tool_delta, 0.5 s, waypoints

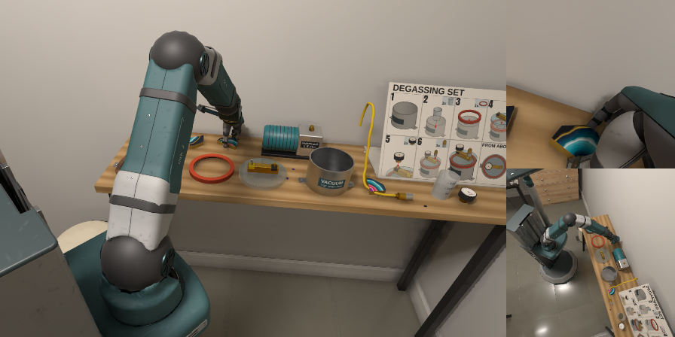R -48 593 967, -15 99 7, 43 0 90, 28, tips 15 16 125, 15 75 126, 6 44 74. Camera 610, 3 59 80, 100 -6 0

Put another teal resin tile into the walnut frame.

R505495500501479469485t500504499i500495499m500500497
